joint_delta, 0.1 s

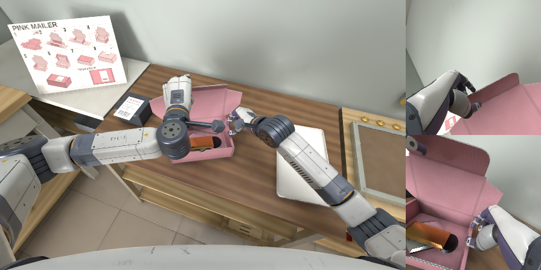R joints 19 32 -35 107 24 -52 47, 562 -101 91, 16 41 -90, 98 4 19, 13, tips 15 27 125, 15 66 125, 6 44 74, -10 40 66, -21 39 60. L joints 55 31 -82 118 -29 -84 92, 582 44 255, 77 -7 -63, -64 -8 -77, 14, tips 15 -27 124, 15 -68 125, 7 -44 70, -10 -40 63, -21 -39 57. Torso joints 776. Base. Head 0 55. Camera 120 0 658, 58 0 -81, 0 -100 0

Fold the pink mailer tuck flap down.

R496497497491494508499507t497493500i500500500m500500500r500500500l500500500 L501500501498502501500499t500501500i500501500m500500502r500500502l500500501 B500500500
